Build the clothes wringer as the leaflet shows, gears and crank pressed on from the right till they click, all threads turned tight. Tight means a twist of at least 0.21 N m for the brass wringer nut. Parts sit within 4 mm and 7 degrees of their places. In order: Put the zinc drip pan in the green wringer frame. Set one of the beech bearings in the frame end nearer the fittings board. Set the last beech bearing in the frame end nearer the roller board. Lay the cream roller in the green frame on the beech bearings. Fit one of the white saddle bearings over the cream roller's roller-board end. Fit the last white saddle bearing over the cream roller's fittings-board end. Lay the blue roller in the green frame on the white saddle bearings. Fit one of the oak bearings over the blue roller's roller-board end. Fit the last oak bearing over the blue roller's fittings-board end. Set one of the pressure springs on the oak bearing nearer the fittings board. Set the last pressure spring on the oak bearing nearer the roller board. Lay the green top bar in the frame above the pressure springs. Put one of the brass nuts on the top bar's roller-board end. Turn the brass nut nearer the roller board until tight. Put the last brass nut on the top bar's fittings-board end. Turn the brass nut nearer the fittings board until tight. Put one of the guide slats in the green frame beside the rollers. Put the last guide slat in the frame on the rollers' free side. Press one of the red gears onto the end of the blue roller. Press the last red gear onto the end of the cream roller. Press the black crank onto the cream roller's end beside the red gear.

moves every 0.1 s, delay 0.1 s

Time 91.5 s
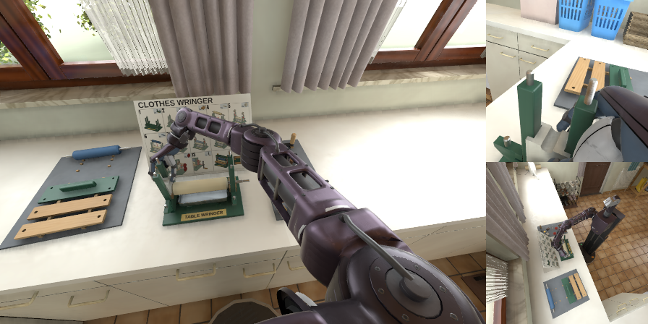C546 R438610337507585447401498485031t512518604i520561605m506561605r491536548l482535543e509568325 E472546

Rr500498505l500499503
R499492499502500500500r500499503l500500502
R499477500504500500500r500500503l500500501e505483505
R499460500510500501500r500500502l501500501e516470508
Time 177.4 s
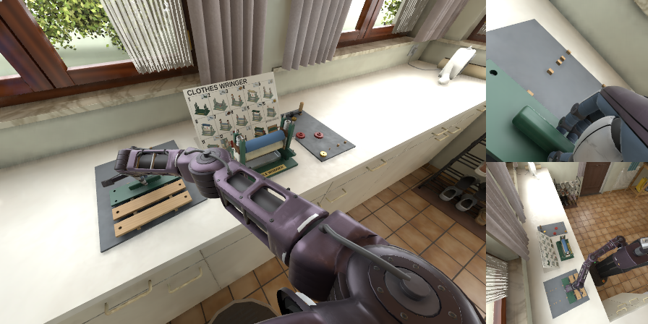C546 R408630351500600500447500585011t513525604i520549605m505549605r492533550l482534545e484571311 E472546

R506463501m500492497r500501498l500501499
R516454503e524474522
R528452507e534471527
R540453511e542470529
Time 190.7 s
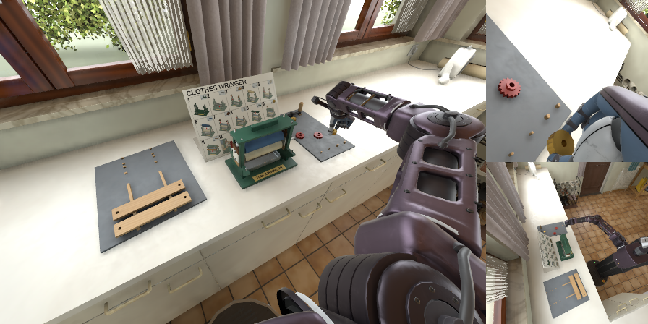C546 R588596391500600500579500561011t513523604i513556605m505537553r492534548l482534544e584547309 E472546

R472444494500482499500e504484494
R459460492500473500500e506486492
R451479491500468500500
R448493490500465500500
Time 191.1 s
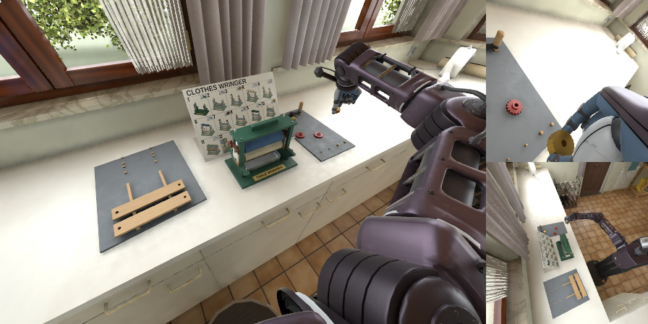C546 R580578390500600500565500576012t513523604i513556605m505538552r491535547l482535543e586542307 E472546

R447500490500464500500
R447501491500464501500
R447500491500465500500
R446500490499465500500
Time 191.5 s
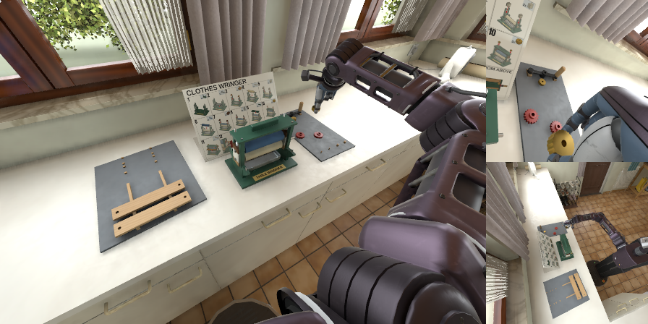C546 R557576386501600500518500598012t513523604i513556605m505538552r491535547l482535543e587543305 E472546

R446500490499464500500e493495506
R446501490499464501500e491493507
R446500490500464501500
R447500490500464501500
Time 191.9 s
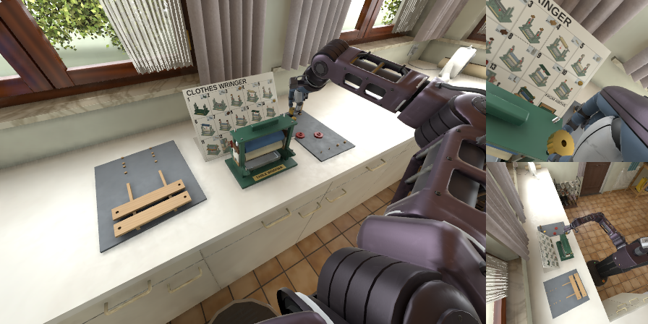C546 R539576383501600500476501597012t513523604i513556605m505538552r491535547l482535543e585541307 E472546

R447500491500464501500
R447501491500465501500
R447501491500465501500
R447501490500465500500
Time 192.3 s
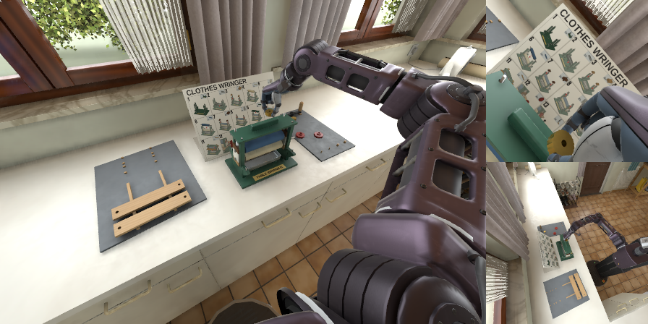C546 R517576379501600500429501571012t513523604i513556605m505538552r491535547l482535543e576538315 E472546

R448500490500465500500e466496520
R454501491500469500500
R462502493500475501500
R475508494500483501500
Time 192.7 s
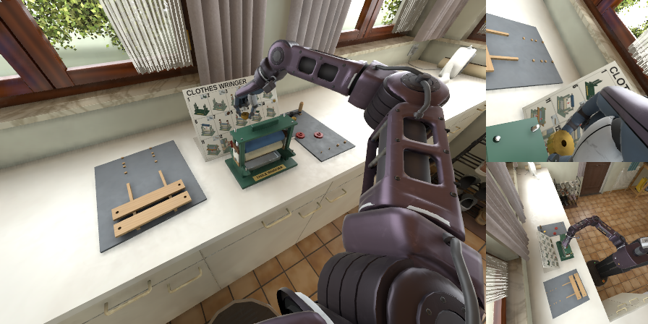C546 R500577377501600500407501537012t513523604i513556605m505538552r491535547l482535543e566538321 E472546

R487516496500491500500
R496517497
R499510499500499500500
hold
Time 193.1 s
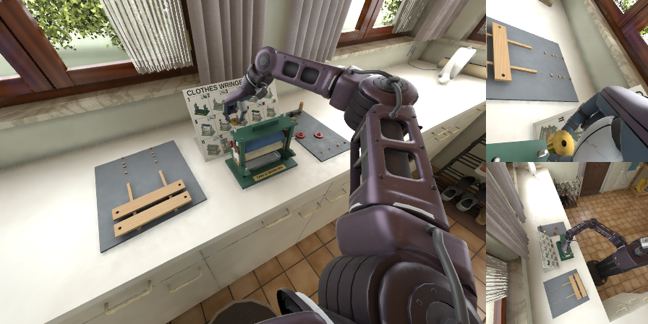C546 R493582375501600500402501522012t513523604i513556605m505538552r491535547l482535543e560541324 E472546

hold
R500499498
hold
R501501498
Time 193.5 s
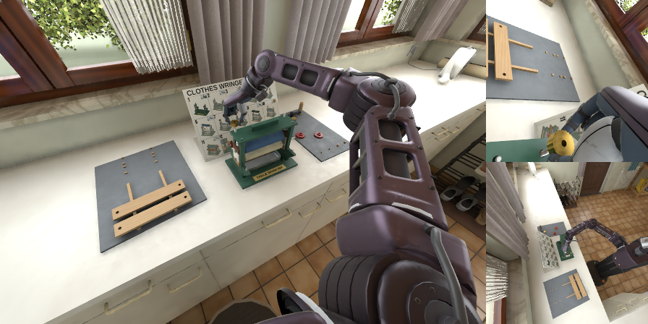C546 R493583375500600500402500522012t513523604i513556605m505538552r491535547l482535543e560541324 E472546

R500503497
R500504497
R500504497
R500503497
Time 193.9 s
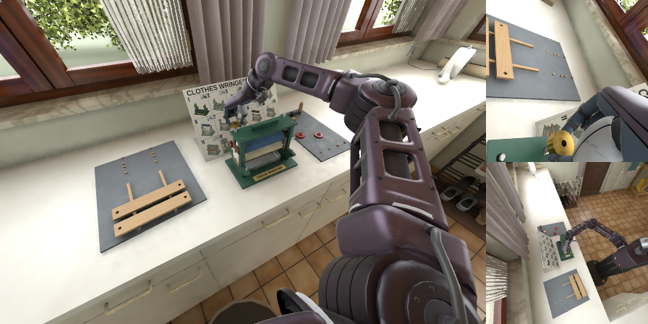C546 R493584375500600500402500522012t513523604i513556605m505538552r491535547l482535543e561542324 E472546

R500503498
R500502498
R500502498
R499503498
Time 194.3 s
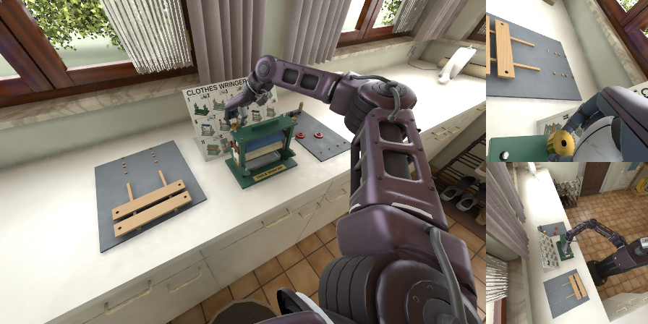C546 R493585375500600500402500522012t513523604i513556605m505538552r491535547l482535543e561542324 E472546

R500504499
R500504499
R500503498
hold
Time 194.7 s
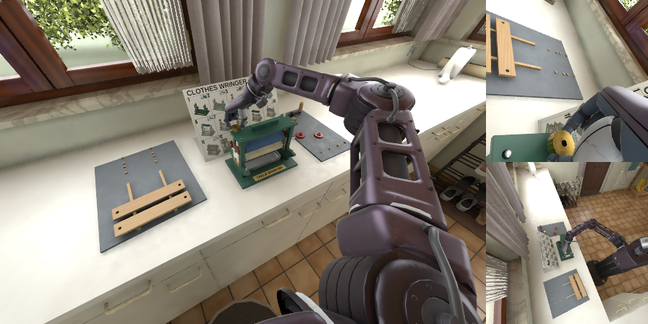C546 R493587375500600500402500522011t513523604i513557605m505538552r491535547l482535543e561543324 E472546

R500500498
R500499498
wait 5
R499499498
R498499497500504500500
R498499498500520500500
R499499498500538500500
